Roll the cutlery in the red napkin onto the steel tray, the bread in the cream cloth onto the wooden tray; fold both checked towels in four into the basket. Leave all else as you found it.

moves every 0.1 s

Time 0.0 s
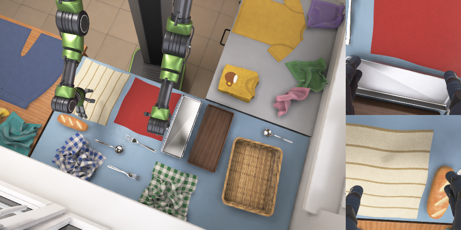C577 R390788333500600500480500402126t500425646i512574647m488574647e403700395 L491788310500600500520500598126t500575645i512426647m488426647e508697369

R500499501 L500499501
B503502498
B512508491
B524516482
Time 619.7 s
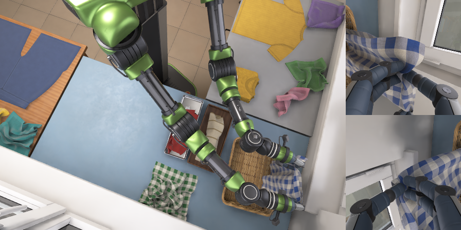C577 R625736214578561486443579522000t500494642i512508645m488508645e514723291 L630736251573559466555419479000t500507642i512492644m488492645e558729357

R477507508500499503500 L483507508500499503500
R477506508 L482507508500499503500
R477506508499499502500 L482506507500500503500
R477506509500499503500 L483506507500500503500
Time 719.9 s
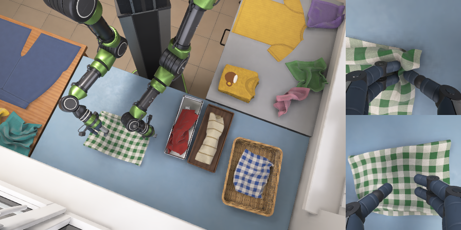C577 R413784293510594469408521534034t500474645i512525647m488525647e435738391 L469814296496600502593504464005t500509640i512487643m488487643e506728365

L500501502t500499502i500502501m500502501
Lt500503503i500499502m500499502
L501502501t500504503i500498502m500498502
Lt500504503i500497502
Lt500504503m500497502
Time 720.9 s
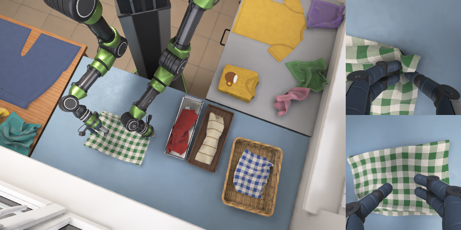C577 R413784293510594469408521534034t500474645i512525647m488525647e435738391 L469814296496600501593504464008t500511643i512486645m488487645e505727365

L501502502t500511503i500493502m500492502
Lt500511503i500494502m500493502
Lt500511503i500494502
Lt500511502i500494501m500495501
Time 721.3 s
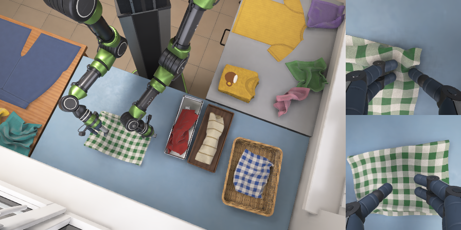C577 R413784293510594469408521534034t500474645i512525647m488525647e435738391 L468814296496600501593504464018t500517644i512482647m488481647e505727365

L502503502t500505502i500499501m500500501
L501502502t500499500i500502499m500503499
Lt500492498i500508498m500508498
Lt500485494i500513495m500513495
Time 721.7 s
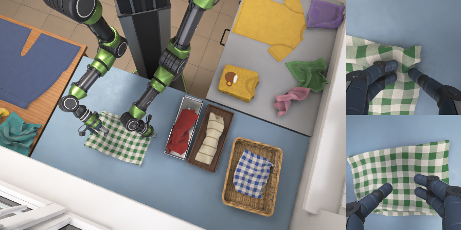C577 R413784293510594469408521534034t500474645i512525647m488525647e435738391 L469814296496600501593504464012t500514644i512485645m488485646e505728365

Lt500482492i500515494m500515494
L500501502i500512496
Lt500495499i500506499m500505499
L500501502t500498500i500502500m500502500
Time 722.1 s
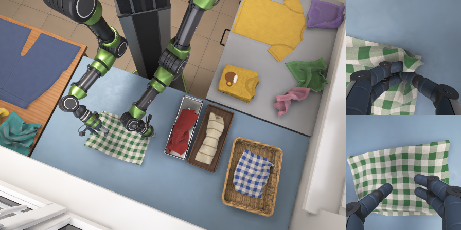C577 R413784293510594469408521534034t500474645i512525647m488525647e435738391 L468814297496600502593504464000t500506641i512493643m488492643e505728365

L500502501t500501502i500499501m500500501
L501503501t500502502m500499501
Lt500503503i500497502m500498502
L501502501t500504502m500497502
Li500496502
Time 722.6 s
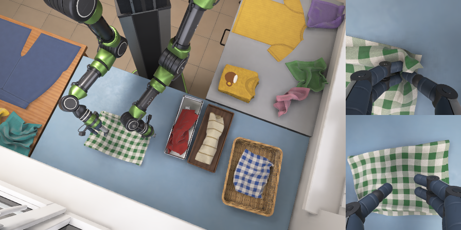C577 R413784293510594469408521534034t500474645i512525647m488525647e435738391 L468814297496600501593504464000t500508642i512492644m488491644e505727365

Lt500506502i500495502m500496502
L500502502t500506503
hold
Lt500502501i500498501m500498501
L500503502t500494498i500505499m500505499
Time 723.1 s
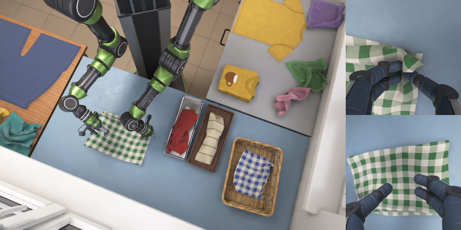C577 R413784293510594469408521534034t500474645i512525647m488525647e435738391 L468814297496600501593504464001t500509643i512490645m488491645e505727365

L500502502t500487494i500511496m500511496
Lt500485492i500512495m500512495
Li500511495m500511495
L501502502t500487493
Li500511496
L500502502
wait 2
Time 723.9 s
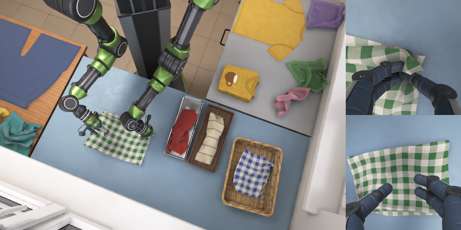C577 R413784293510594469408521534034t500474645i512525647m488525647e435738391 L467814297496600501593504464000t500506642i512494644m488493644e505727365

hold
L501503502m500511496
hold
L501502502
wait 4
R502500500
R503500498 L502501502499499502500
R506502494501500501500 L502499502497499504500
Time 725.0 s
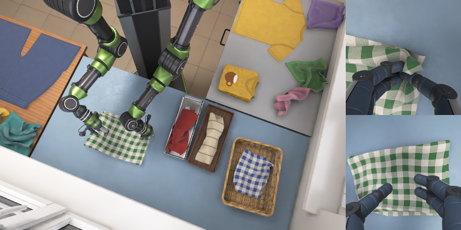C577 R413784293510594469408521534034t500474645i512525647m488525647e435738391 L467814297496600501593504464000t500506642i512494644m488494644e505727365

R509502490502500501500 L502497502496499506500
R512503487503500502500 L502495502494499507500
R514504484504500502500 L502493502493499509500m500511495
R516505482504499502500 L502492502493499510500t500486493
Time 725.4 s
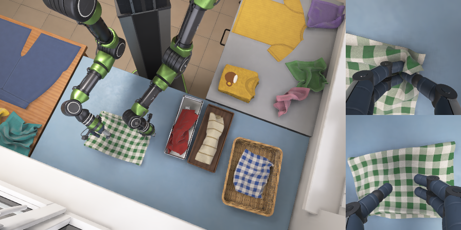C577 R416785289508595471408518535034t500474645i512525647m488525647e432738389 L468813297489599496593509465000t500506642i512494644m488494644e509731370

R519506479505499502500 L502492502493499510500
R523508476506499502500 L502493502492498510500i500511495
R528510473507500503500 L502494501492498510500
R533512470508500504500 L501495502492498510500
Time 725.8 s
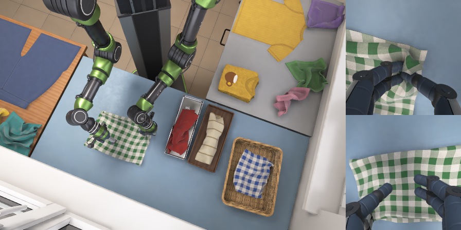C577 R422788282506597478407514535034t500474645i512525647m488525647e428739383 L468811297478597488593517466000t500506642i512494644m488494644e515734376

R537514468508500504500 L501496502492498510500
R539515468509499504500 L501497502493498509500
R540515469508499504500 L502497502494498508500
R540517472508499504500 L501497501495499507500
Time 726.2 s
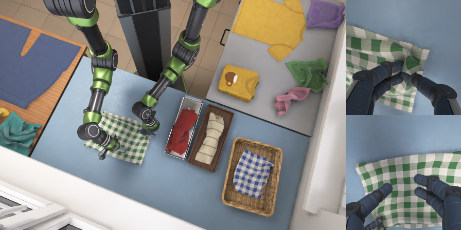C577 R434793272502599487407506536034t500474645i512525647m488525647e426739371 L468810297469593480591523466000t500506642i512494644m488494644e520736382

R541518476507500503500 L501498502496499505500
R541520479507500503500
R541520482507500502500
R538519485506500502500
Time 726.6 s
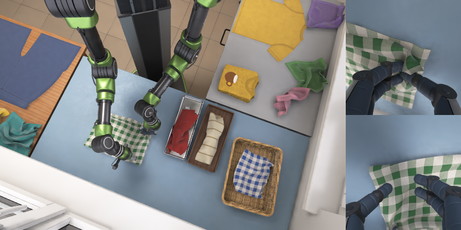C577 R445798265498600495407500536034t500474645i512525647m488525647e427738359 L468810297465591477591526466000t500506642i512494644m488494644e522737384

R534517487505500502500
R527514490
R519510494502500501500
R511505497
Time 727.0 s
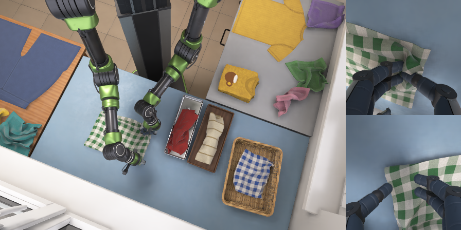C577 R455804261496600501407496535034t500474645i512525647m488525647e430736351 L468810297465591476590526466000t500506642i512494644m488494644e522737384

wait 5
R501499501
hold
R502499501
hold
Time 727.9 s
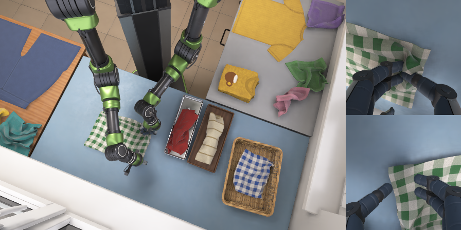C577 R457805260496600501407496535034t500474645i512525647m488525647e430736351 L468810297465591477590526466000t500506642i512494644m488494644e522737384

hold
hold
R500501501t500499500i500501500m500501500
R500503500t500498500i500502500m500503500
R500505500500499500500
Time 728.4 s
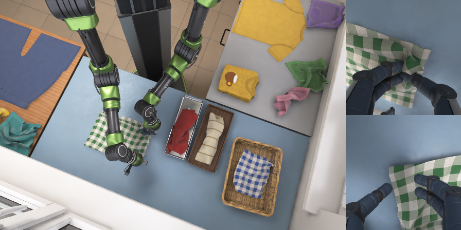C577 R457805260496600501407496535035t500473646i512526647m488526647e430736350 L468810297465591477590526466000t500506642i512494644m488494644e522737384

R500507500t500497500i500504500m500504500
R501509500501499499500t500497500i500503500
R501510500t500497500i500503500
R501510500500499499500
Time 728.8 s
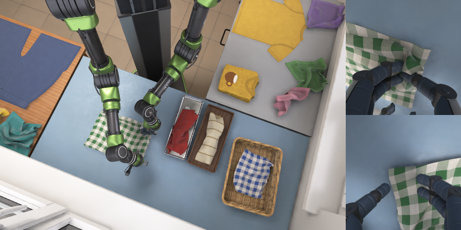C577 R457807260496600502406496535042t500470646i512529647m488529647e430735349 L468810297465591477590526466000t500506642i512494644m488494644e522737384

R500510501
R500510501
R500510501
R500509500
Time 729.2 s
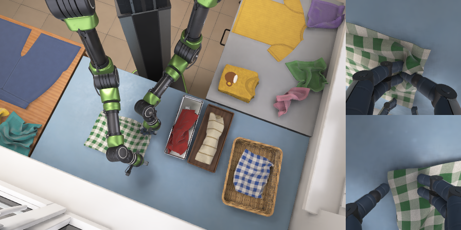C577 R457811260497600502406497534044t500469646i512530647m488529647e430735348 L468810297465591477590526466000t500506642i512494644m488494644e522737384

R500507501
hold
R501502501
hold
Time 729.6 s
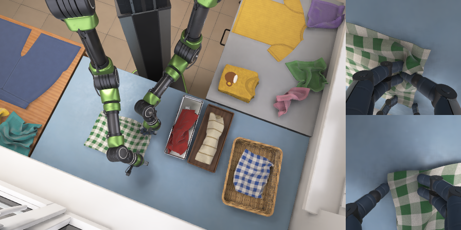C577 R457813260497600501406497534044t500469646i512530647m488529647e430735348 L468810297465591477590526466000t500506642i512494644m488494644e522737384

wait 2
R500500501
hold
R500501501
hold
R500502501
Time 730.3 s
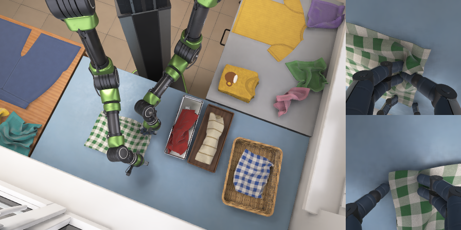C577 R457814260497600501406497534043t500469646i512530647m488530647e430735347 L468810297465591477590526466000t500506642i512494644m488494644e522737384

hold
hold
Ri500501500
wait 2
Rt500502500i500498500m500498500
Rt500506499i500495499m500495499
R499502501t500511497i500491498m500491498
Rt500518494i500486496m500485496
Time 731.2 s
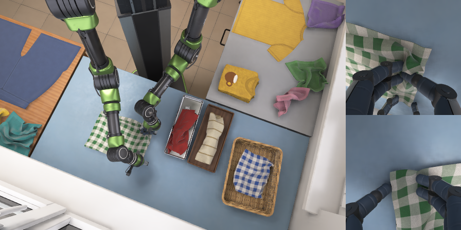C577 R457814259497600501406497534035t500474644i512526646m488526646e430735347 L468810297465591477590526466000t500506642i512494644m488494644e522737384

Rt500516495i500487497m500486497
Rt500508499i500493499m500492499
Rt500500502i500498501m500498501
R500500502t500497503
R500501502t500497503i500501502
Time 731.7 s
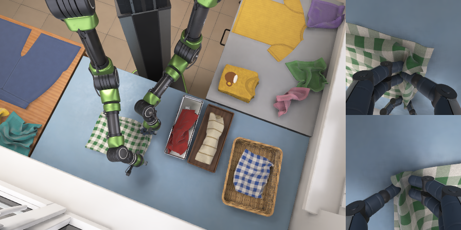C577 R457814260497600501406497534013t500485643i512516644m488515644e430735347 L468810297465591476590526466000t500506642i512494644m488494644e522737384

R500502502t500497502m500502502
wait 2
Rt500497501i500502501
Rt500494501i500505501m500506501
Rt500490502i500509502m500510502
R500502502t500489502i500510502m500511502
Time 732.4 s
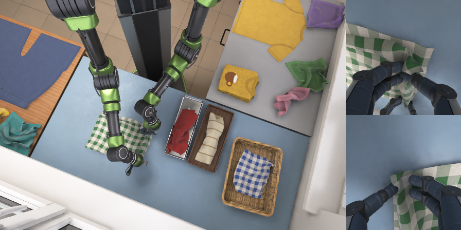C577 R457814260497600501406497534018t500482644i512518645m488517645e430735347 L468810297465591476590526466000t500506642i512494644m488494644e522737384

Rt500489502i500510502m500511502
Rt500490501i500508501m500509501
R500502502t500491501i500507501m500508501
Ri500506501
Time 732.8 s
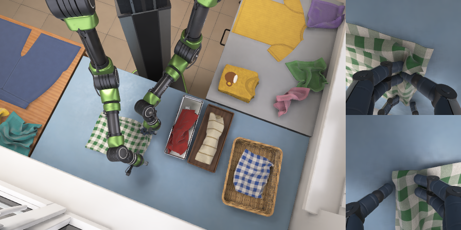C577 R457814260497600501406497534035t500474645i512525646m488526646e430735347 L468810297465591476590526466000t500506642i512494644m488494644e522737384

Rt500501500i500499500m500499500
Rt500509498i500492498m500492498
Rt500517495i500486496m500486496
Rt500521493i500483495m500483495
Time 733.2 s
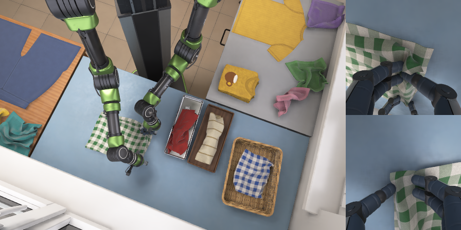C577 R457814260497600501406497534018t500483642i512518644m488518644e430735347 L468810297465591477590526466000t500506642i512494644m488494644e522737384

Rt500514495i500489497m500488497
Rt500502501i500497501m500497501
R500500501t500493505i500504503m500504503
R500501501t500492505m500505503
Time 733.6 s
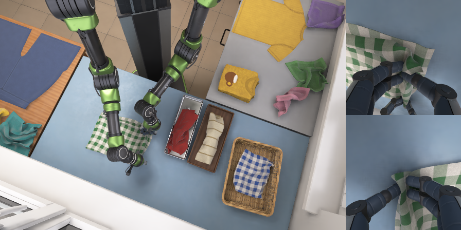C577 R457815260497600501406497534008t500488642i512513644m488512644e430735347 L468810297465591476590526466000t500506642i512494644m488494644e522737384

hold
Rt500496502i500503502m500503502
Ri500503502m500503502
Rt500494502i500505502m500506502
Rt500491502i500508502m500508502
R499502502t500491502i500509502m500509502
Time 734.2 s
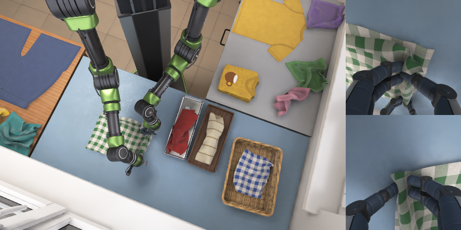C577 R457814260497600501406497534014t500484644i512515645m488515645e430735347 L468810297465591476590526466000t500506642i512494644m488494644e522737384

Rt500490502i500509502m500509502
Rt500491502i500508502m500508502
R500502502t500491502i500507502m500508502
Ri500506501
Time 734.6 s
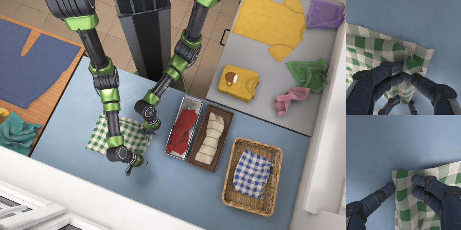C577 R456814260497600501406497534025t500479645i512521646m488521646e430735347 L468810297465591476590526466000t500506642i512494644m488494644e522737384

Rt500501500i500499500m500499500
Rt500507499i500494499m500494499
R499502502t500513496i500489497m500489497
Rt500518493i500485495m500485495
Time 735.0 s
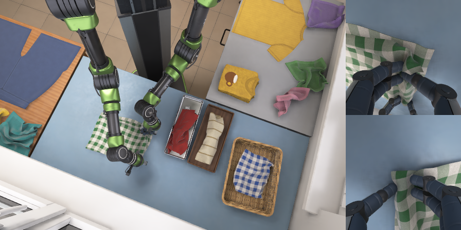C577 R456814260497600501406497534020t500482644i512519646m488519646e430735347 L468810297465591476590526466000t500506642i512494644m488494644e522737384

Rt500515494i500487496m500487496
Rt500504499i500496499m500496499
R500500501t500496503i500501502m500501502
R500501501t500494504i500502502m500503502
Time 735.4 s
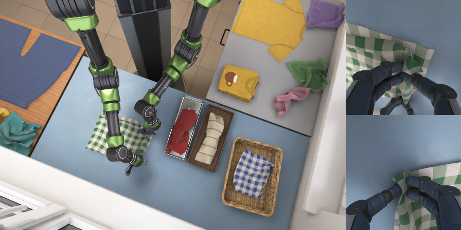C577 R456814260497600501406497534004t500490642i512512644m488511644e430735348 L468810297465591476590526466000t500506642i512494644m488494644e522737384

Rt500495503i500502502m500503502
R500502501t500497502
hold
Rt500497502i500503502m500503502
hold
R500502502t500495502i500504502m500505502
Rt500494502i500506502m500506502
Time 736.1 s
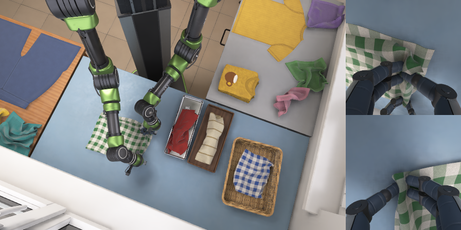C577 R456814260497600501406497534008t500487644i512512645m488512645e430735347 L468810297465591476590526466000t500506642i512494644m488494644e522737384

R500502502t500493501m500506501
Rt500493502i500507502m500507502
Rt500493502i500507502
Rt500494502m500506502
